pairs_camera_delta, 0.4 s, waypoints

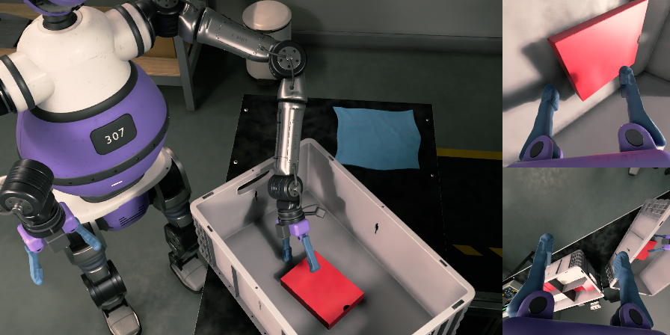R -340 167 1065, 5 65 76, 79 -49 36, 100. L 130 248 1533, 21 94 26, 56 10 -82, 100. Camera 1396, -5 -65 -76

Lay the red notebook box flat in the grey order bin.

R: position x=+0 y=+0 z=+0 | L: position x=-20 y=-105 z=-101 rotation rx=+4.6 ry=-3.9 rz=+2.3
